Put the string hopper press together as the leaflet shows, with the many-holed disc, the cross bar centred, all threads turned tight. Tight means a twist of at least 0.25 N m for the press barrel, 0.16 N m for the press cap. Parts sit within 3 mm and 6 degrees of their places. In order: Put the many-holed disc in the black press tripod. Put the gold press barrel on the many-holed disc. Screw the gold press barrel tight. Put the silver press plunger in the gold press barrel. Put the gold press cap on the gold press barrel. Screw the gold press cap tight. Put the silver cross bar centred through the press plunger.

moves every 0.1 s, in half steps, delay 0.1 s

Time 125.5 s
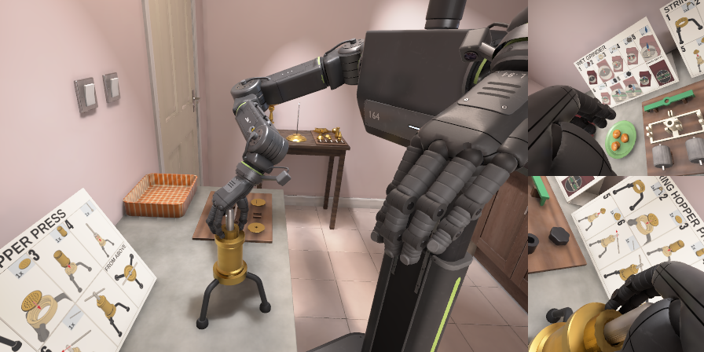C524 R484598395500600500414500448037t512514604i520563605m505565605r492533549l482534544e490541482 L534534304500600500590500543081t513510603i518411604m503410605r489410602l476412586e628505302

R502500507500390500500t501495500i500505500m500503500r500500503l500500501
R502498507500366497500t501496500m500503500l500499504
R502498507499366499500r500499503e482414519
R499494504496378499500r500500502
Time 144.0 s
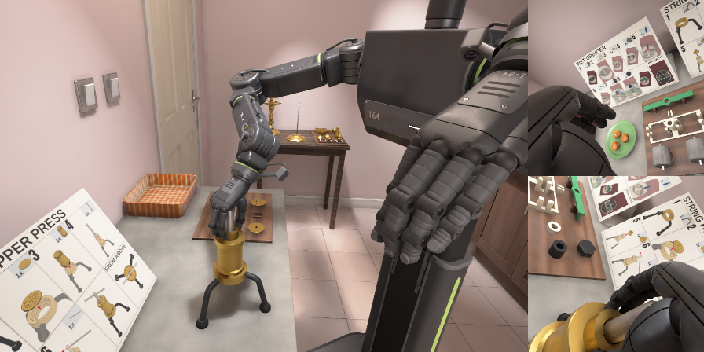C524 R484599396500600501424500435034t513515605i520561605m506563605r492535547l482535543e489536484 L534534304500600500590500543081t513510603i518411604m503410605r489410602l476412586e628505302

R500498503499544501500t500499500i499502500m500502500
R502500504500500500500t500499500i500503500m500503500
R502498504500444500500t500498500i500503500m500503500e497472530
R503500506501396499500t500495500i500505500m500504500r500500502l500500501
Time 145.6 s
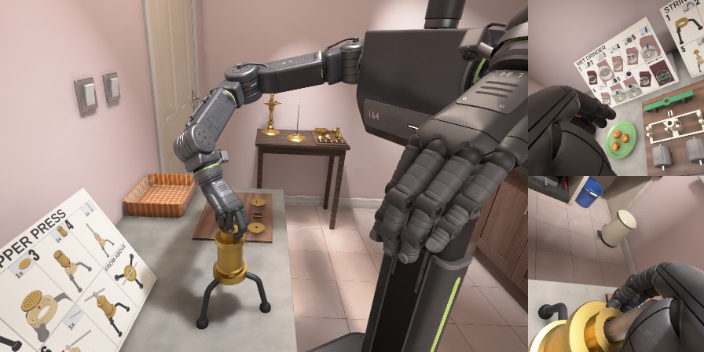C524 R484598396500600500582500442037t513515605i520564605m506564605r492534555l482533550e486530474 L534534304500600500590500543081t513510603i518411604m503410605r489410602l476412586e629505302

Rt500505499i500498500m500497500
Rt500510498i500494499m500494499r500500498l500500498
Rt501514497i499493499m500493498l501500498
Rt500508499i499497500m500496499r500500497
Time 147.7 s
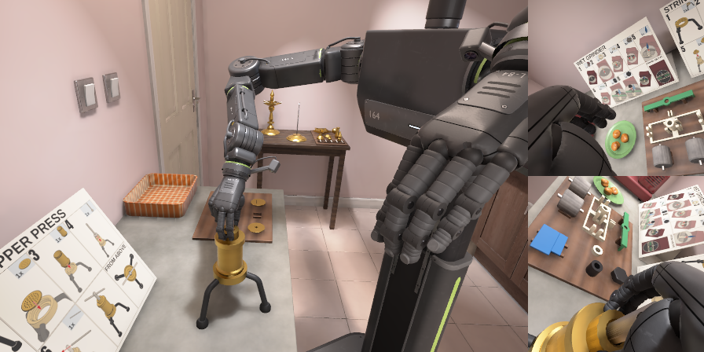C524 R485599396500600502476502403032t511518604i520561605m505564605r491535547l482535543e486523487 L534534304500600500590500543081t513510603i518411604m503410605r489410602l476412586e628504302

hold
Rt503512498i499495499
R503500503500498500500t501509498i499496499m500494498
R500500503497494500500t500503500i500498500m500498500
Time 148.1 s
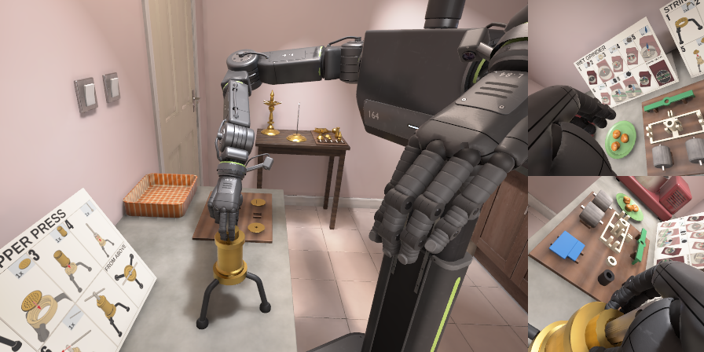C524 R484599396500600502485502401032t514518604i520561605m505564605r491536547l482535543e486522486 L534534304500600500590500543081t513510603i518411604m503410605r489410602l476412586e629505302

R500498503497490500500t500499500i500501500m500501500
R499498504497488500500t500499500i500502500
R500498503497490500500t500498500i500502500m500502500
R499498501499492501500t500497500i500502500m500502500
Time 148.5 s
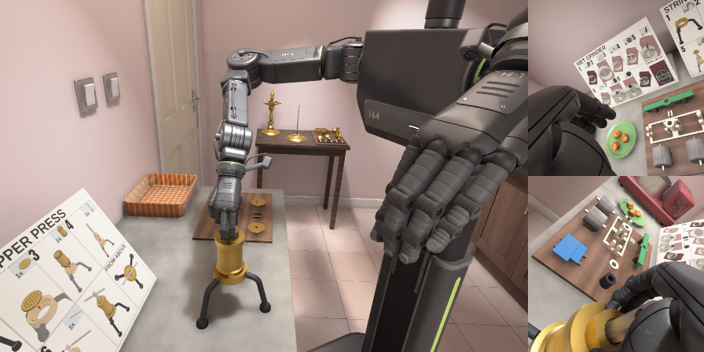C524 R484599396500600500490500400035t514516605i520563605m505565606r491536547l482535543e486521486 L534534304500600500590500543081t513510603i518411604m503410605r489410602l476412586e629505302

R499498501500492500500t500494500i500505500m500505500r500499501l500500501
R501498501500492500500t499494500i500506500l501498502
Rm500503500r500499505l500498504
Ri500502500r500499504l500499503
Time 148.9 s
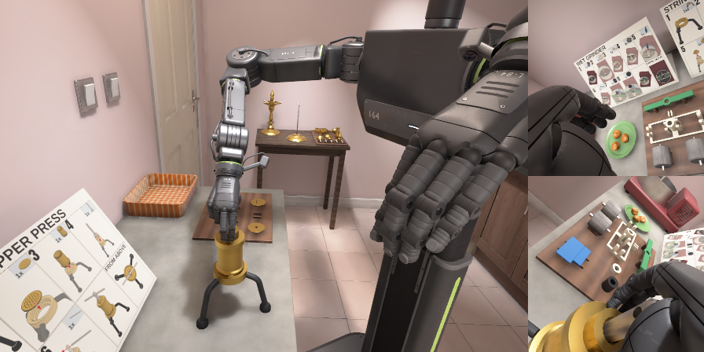C524 R484598396500600500495500400046t513511605i520568605m505569606r492535548l482534544e486520486 L534534304500600500590500543081t513510603i518411604m503410605r489410602l476412586e629505302

Rt499504500i500497500m500497500r500499507l500500505
Rt499506500i500495500m500495500
Ri500495500m500495500
Rt500505500i500495500m500495500
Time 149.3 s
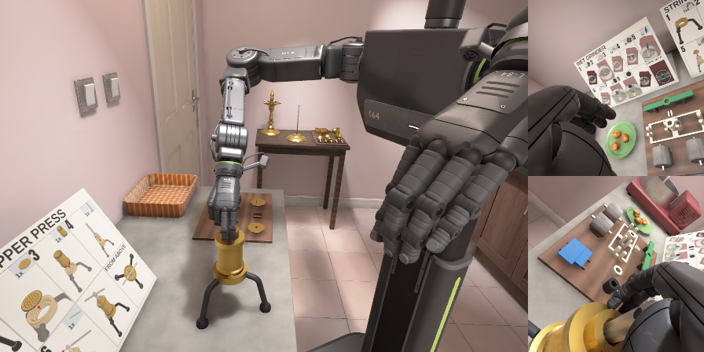C524 R484598396500600500496500400042t513512605i520567605m505567606r492533554l482533549e486520486 L534534304500600500590500543081t513510603i518411604m503410605r489410602l476412586e629505302

Rt500504500i500495500m500494500
Rt500504500i500495500m500495500
Rt500499500i500495500m500500499
Rt501510498i500496499m500495498r500500499
Rt502520495i499492498m500490497r500500498l500500498
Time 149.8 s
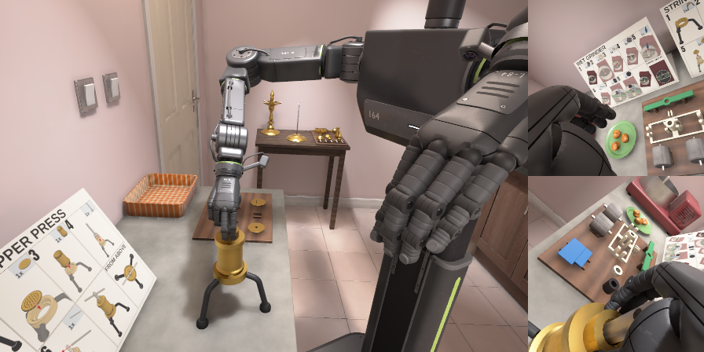C524 R484598396500600500496500400034t512515605i520561606m505563606r492534555l482533550e486520486 L534534304500600500590500543081t513510603i518411604m503410605r489410602l476412586e629505302

Rt502525493i499490497m500488496r500500497l501500498
Rt501519495i499492498m500491497
Rt501519495i499491498m500489497r500500498l501501498
Rr500500498
Rr500500498l500500498
hold
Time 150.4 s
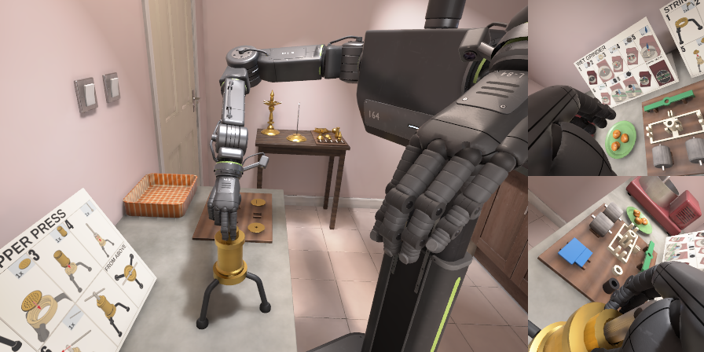C524 R484599396500600500495500400031t513517604i520561605m505562605r492533551l482534546e486520486 L534534304500600500590500543081t513510603i518411604m503410605r489410602l476412586e629505302

Rr500500498l500500498
hold
hold
Rr500501498l500501499
hold
R502500504
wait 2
R502500504500506500500
R502498504500510500500r500501499l500500499
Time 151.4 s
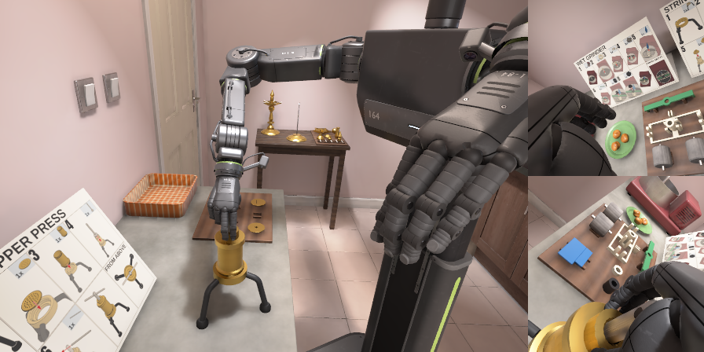C524 R484599396500600500495500400031t513518604i520561605m505562605r492534548l482535544e486520486 L534534304500600500590500543081t513510603i518411604m503410605r489410602l476412586e629505302

R503498503500514500500
R503498503500514500500t502522494i498489497m500488496
R502500504500514500500t503523493i498488497m499487496r499501499
R502500504500514500500t504526492i498487497m499486496
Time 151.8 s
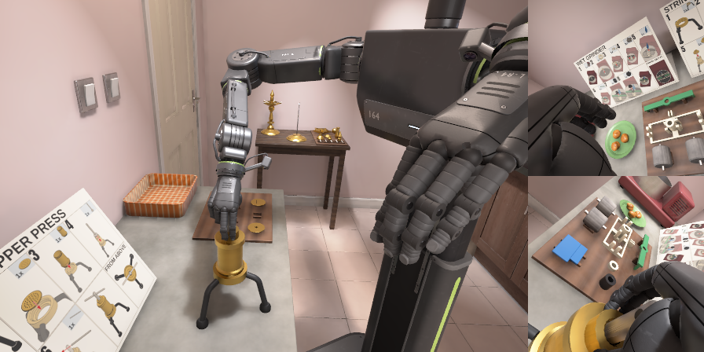C524 R484599396500600500487500401031t511518604i520560605m506563605r492535547l482535543e486522487 L534534304500600500590500543081t513510603i518411604m503410605r489410602l476412586e629505302

R502498504500516500500t505527491m499485495
R502498504500516500500
R502500504500512500500t507526492
R499500504500510500500
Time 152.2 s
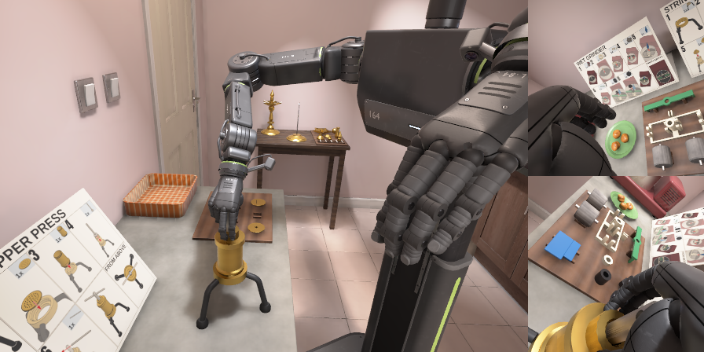C524 R485599396500600500479500402030t509518604i520560605m505563605r491536547l482535543e487524488 L534534304500600500590500543081t513510603i518411604m503410605r489410602l476412586e629505302

hold
R499498504500506500500t509526492m499484495
R500500503500500500500
Rt511527492
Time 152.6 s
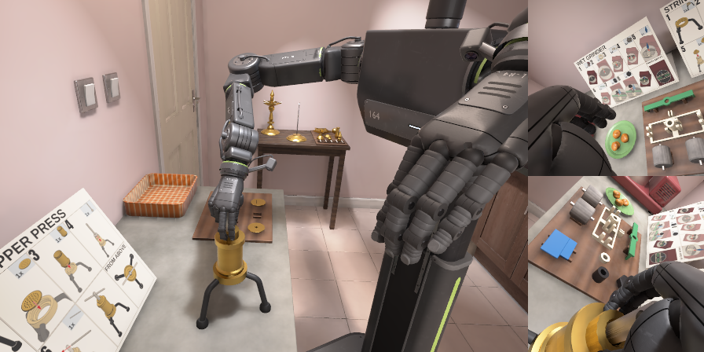C524 R485598396500600500477500403030t509518604i521560605m506563605r491536547l482535543e487525488 L534534304500600500590500543081t513510603i518411604m503410605r489410602l476412586e629505302

hold
hold
hold
R502498504500492500500t510523493i498489497m499486496
R502500504500484500500t504510498i499495499m500494499
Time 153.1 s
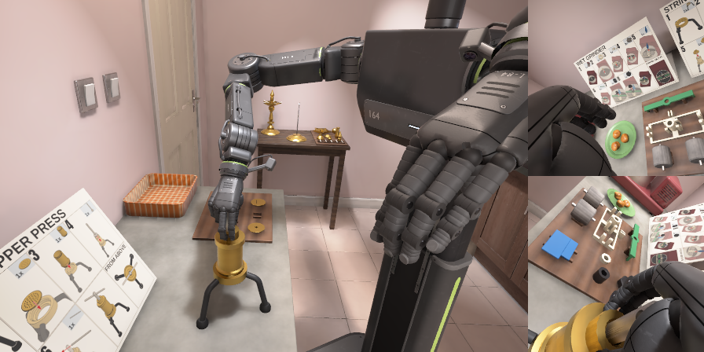C524 R485599396500600500479500402030t509518604i521559605m506563605r491536547l482535543e487524488 L534534304500600500590500543081t513510603i518411604m503410605r489410602l476412586e628505302

R500500503500480500500t500499500i500501500m500501500
R502498504500484500500i500501500
Rt499499500i500502500m500502500
R500492503
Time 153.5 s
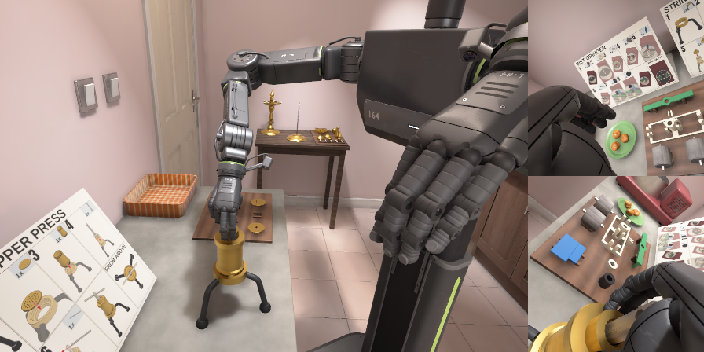C524 R485599396500600500489500401034t510516604i521562605m505565606r491536547l482535543e486522487 L534534304500600500590500543081t513510603i518411604m503410605r489410602l476412586e629505302

R500476503500502500500t499497500i500502500m500503500
R499458501500504500500t501491500i500507500m500508500r500499503l500500502
R499440501500506500500t502493500i499507500m500506500l500499502
R497430503500508500500t503495500i499505500m500502500r500498506l501498505
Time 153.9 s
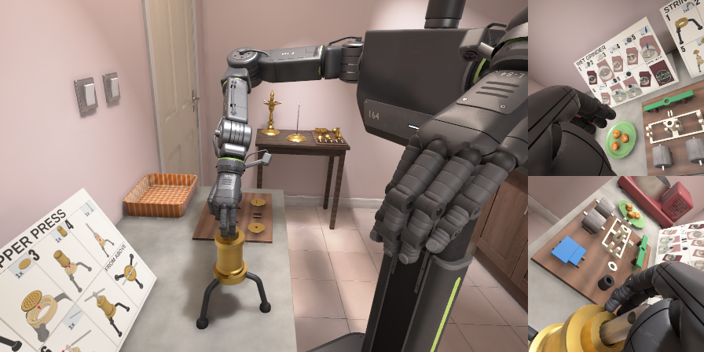C524 R484596396500600500489500401040t509513605i521565605m506568606r491536547l481535543e486520487 L534534304500600500590500543081t513510603i518411604m503410605r489410602l476412586e629505302

R499428507500510500500t502499500r500499503l500499503e502462518
R501432514500510500500m500498500l500500502e502462521
R504444520500508500500r500500502l500500501
R504460522l501500501
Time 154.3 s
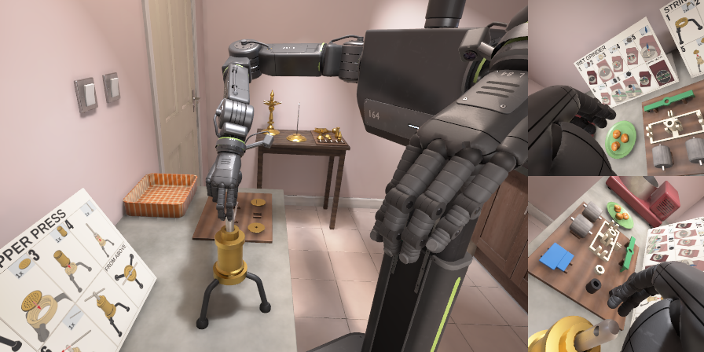C524 R484583397500600500483500401048t512509605i520569605m505570606r491534552l481533547e487513492 L534534304500600500590500543081t513510603i518411604m503410605r489410602l476412586e629505302

R504476517l501500501
R503488511500502500500r500500502l501500501
Rl500500501
Rl500500501
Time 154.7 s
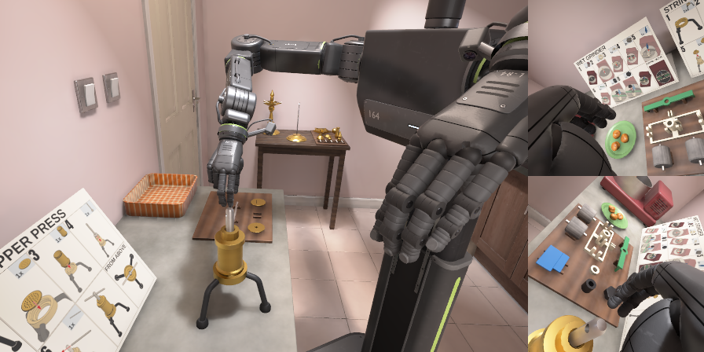C524 R484579400500600500481500402048t512509605i520569605m505570606r491534554l482533548e488511494 L534534304500600500590500543081t513510603i518411604m503410605r489410602l476412586e629505302

R501500501l500500501
hold
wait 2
Re502524507 Le497496500
Re505548513
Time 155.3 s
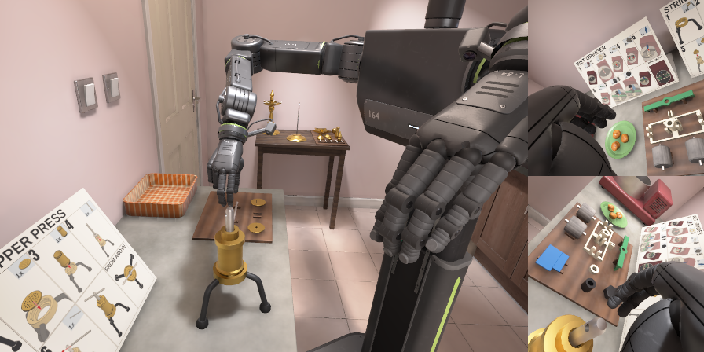C524 R484579400500600500481500402048t512509605i520569605m505570606r491534555l482533549e488511494 L534534304500600500590500543081t513510603i518411604m503410605r489410602l476412586e629505302

Re509570517
Re512576514
Re515576514
Re517578508
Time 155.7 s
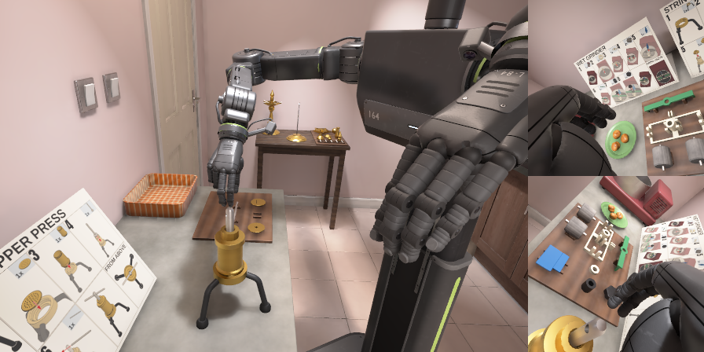C524 R484579400500600500481500402048t512509605i520569605m505570606r491534555l482533549e489524497 L534534304500600500590500543081t513510603i518411604m503410605r489410602l476412586e629504303

Re516566504
hold
hold
hold
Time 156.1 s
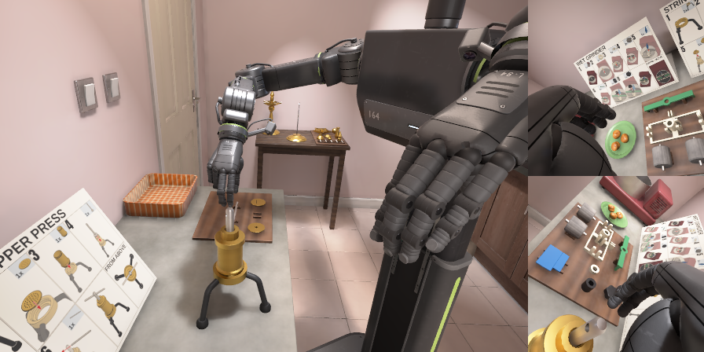C524 R484579400500600500481500402048t512509605i520569605m505570606r491534555l482533549e491532497 L534534304500600500590500543081t513510603i518411604m503410605r489410602l476412586e629504303

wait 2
Ri500502500
Rt500495501i500507501m500504500r500500503l500500501
Rt500488501i499511501m499510501r500502524l502496512
Rt501483499i498516499m498516500r498525544l499510534
Rt501486497m498516499r497547543l495538539
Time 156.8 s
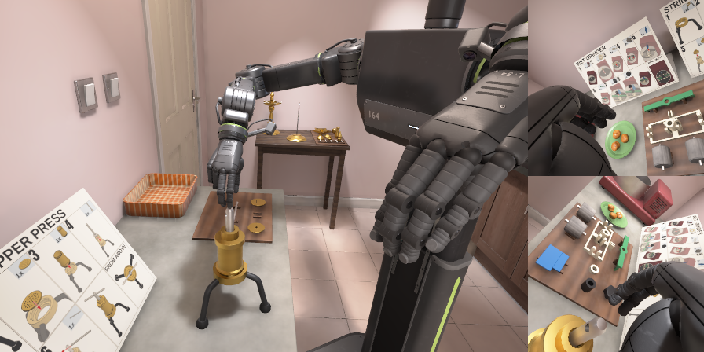C524 R484579400500600500481500402059t512503606i520576606m505574606r492533561l482532552e491532497 L534534304500600500590500543081t513510603i518411604m503410605r489410602l476412586e629504302

Rt500492498i499508498r498554523l493556523
Rt500496499r501532505l493545504
Rr501516498l499523495
Rt500503501i500499500m500499500r500504499l501502499
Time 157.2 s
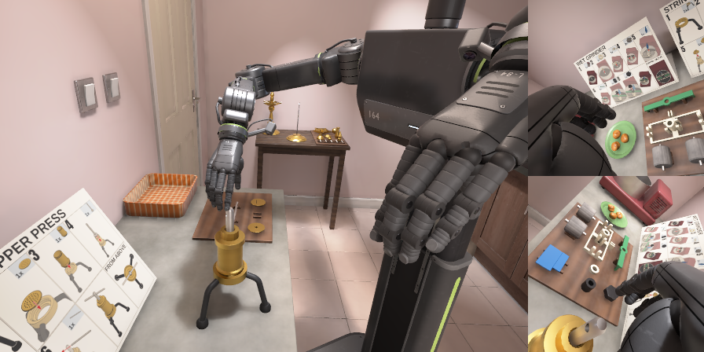C524 R484579400500600500481500402080t513489603i518589604m503589605r490585603l475583588e491532497 L534534304500600500590500543081t513510603i518411604m503410605r489410602l476412586e629504302

R502486507500506500500t500510501i499494501m500493500r500496499l502490504
R502468515500516500500t500511501i500489501m500488500r500489500
R500472538500528500500t500511500i500486500m500488500r500489500l500489502
R499498567500536500500t500511500i500488500m500488500r500489500l499489500
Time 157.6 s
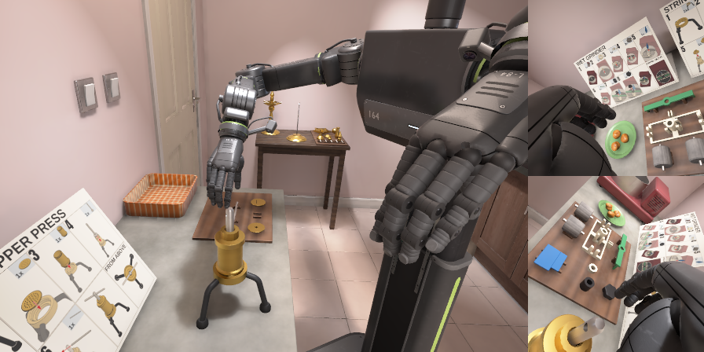C524 R484577400500600500478500403072t513498605i518583605m503583605r490582602l478575592e491531498 L534534304500600500590500543081t513510603i518411604m503410605r489410602l476412586e629504302

R498532593500542500500t500512500i500488500m500488500r500489500
R498552609500544500500t500513500i500487500m500488500r500489500l499491499
R498564618500544500500t500512500i500488500m500488500r500488500l500496500
R498566618500542500500t500510500i500489500m500488500r500488500l500495500
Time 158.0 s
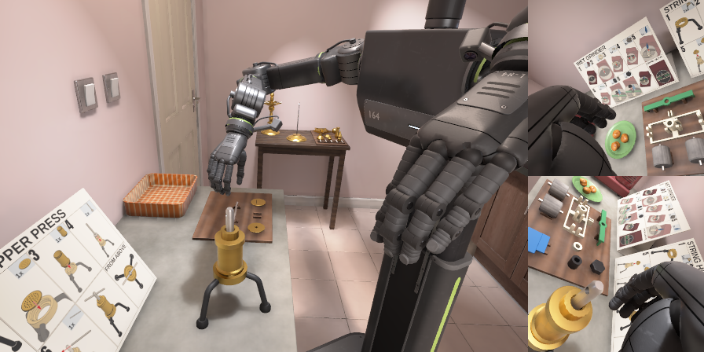C524 R484580413500600500456500410043t513511605i518567605m504568605r490569603l477563592e497531510 L534534304500600500590500543081t513510603i518411604m503410605r489410602l476412586e629504303

R498568618500542500500t500508500i500495500m500495500r500494500
R499568616500542500500t500503500i500496500m500495500r500495500
R499568616500542500500i500499500m500499500
R499568616501542501500t500506498i500495499m500497499
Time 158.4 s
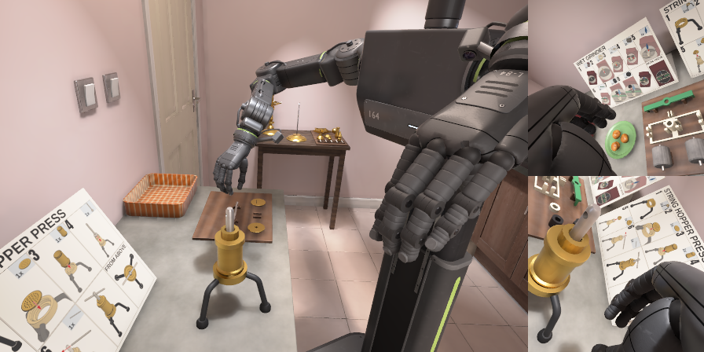C524 R483592435500600499433500426023t513521605i518557605m504558605r490558603l477558592e511529527 L534534305500600500590500543081t513510603i518411604m503410605r489410602l476412586e628504302

R499568616501542501500t500502500i500499500m500499500
R498568618501544501500t500508498i500496499m500498499
R498568618501544499500t501513496i500493498m500496499
R498568618501544499500t500498500i500502500m500500501
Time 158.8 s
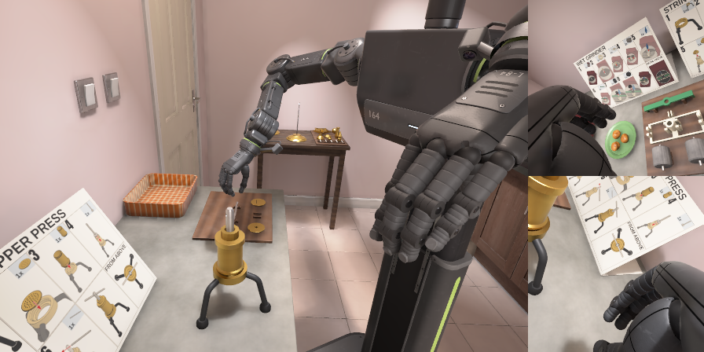C524 R482604455500600499417499445015t513526603i518553605m504555605r490556603l477558592e519525534 L534534305500600500590500543081t513510603i518411604m503410605r489410602l476412586e628504302

R499568616500542500500t500494502i500504501m500501501
R499568616500542500500
R498568615500542500500
R498566615501544501500
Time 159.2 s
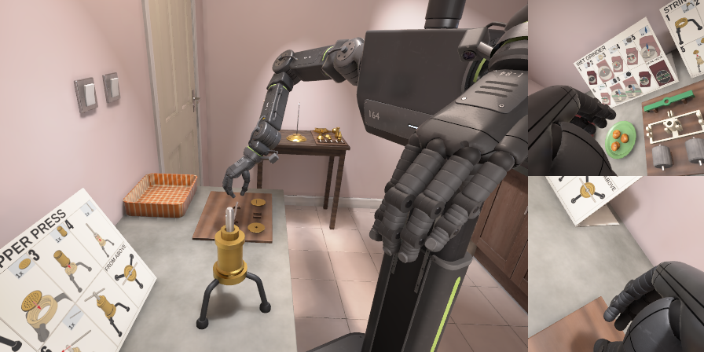C524 R482616474500600499406500467019t513524604i518555605m504556605r490556603l477558592e522523537 L534534305500600500590500543081t513510603i518411604m503410605r489410602l476412586e628504302

R499568605501542501500
R500568589501540501500
R500564562500532500500
R502556537500526500500
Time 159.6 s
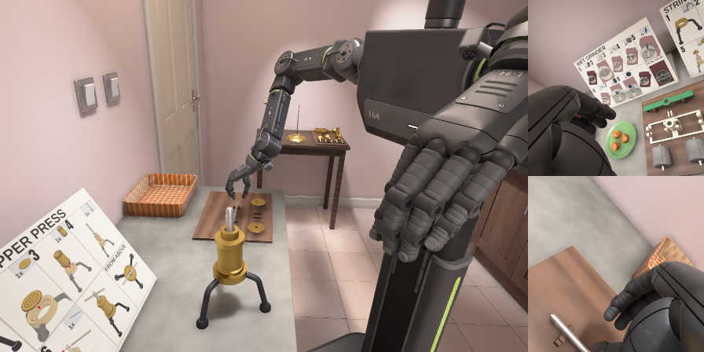C524 R481627491500600499400500490020t513523605i518555605m504556605r490556603l477558592e523525536 L534534305500600500590500543081t513510603i518411604m503410605r489410602l476412586e628504302

R502538515
R503520506501508501500
hold
hold
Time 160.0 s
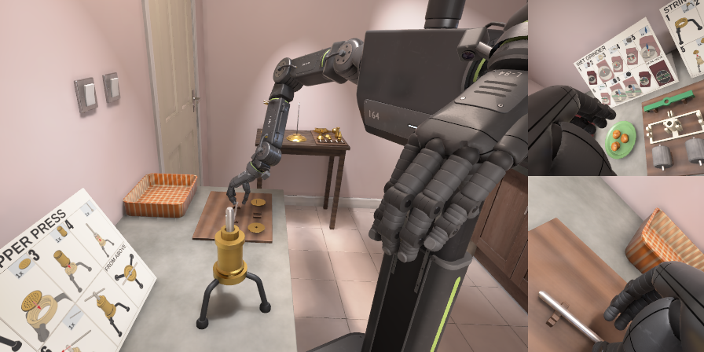C524 R481634494500600499400500499020t513523605i518555605m504556605r490556603l477558592e522529535 L534534305500600500590500543081t513510603i518411604m503410605r489410602l476412586e628504302

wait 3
R500500500
R499500499
hold
hold
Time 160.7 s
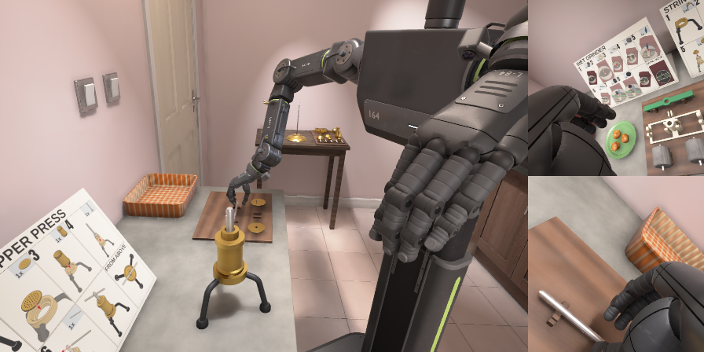C524 R481634494500600500400500500020t513523605i518555605m504556605r490556603l477558592e522529535 L534534305500600500590500543081t513510603i518411604m503410605r489410602l476412586e628504302

hold
R495512512500502500500t500501500i500499500m500499500r500499500l500499500
R487528520
R485538525501504499500
R487540520e491526486
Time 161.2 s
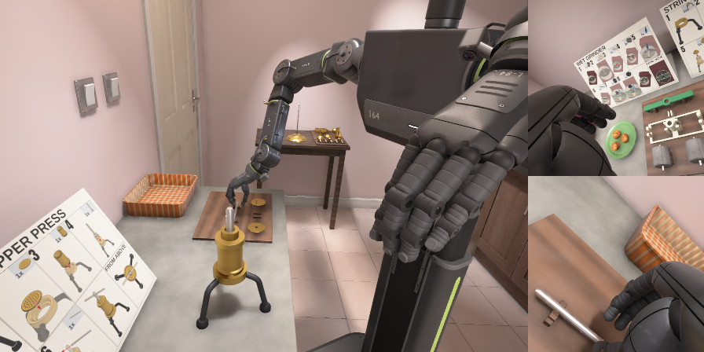C524 R480636495500600500400500500019t513524605i518555605m504555605r490556603l476558592e522531535 L534534305500600500590500543081t513510603i518411604m503410605r489410602l476412586e628504302

R492536514e491524486
R495532509e491522486
R500528506
R500524503
